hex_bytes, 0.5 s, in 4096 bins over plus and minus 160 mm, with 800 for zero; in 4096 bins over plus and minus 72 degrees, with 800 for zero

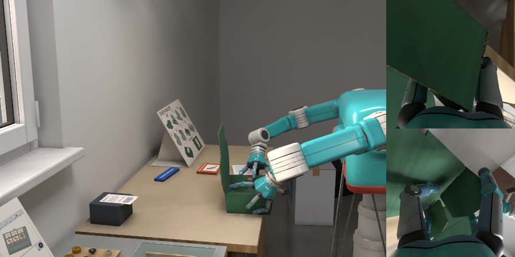R 241 626 1831, -15 74 -65, -17 -67 -72, 89, tips 0 -34 121, 70 0 124, 0 68 123, -71 0 123. L 189 627 1594, -58 78 22, 72 62 -30, 105, tips 0 29 122, 23 0 123, 0 -90 112, -4 0 121. Base. Camera 1410, 0 21 98, 100 1 0

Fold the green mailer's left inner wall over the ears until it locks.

80080080080080080045180080080080080080080080080080080080080A8057F78008008002B1800800800800800800800800800800800800800800800
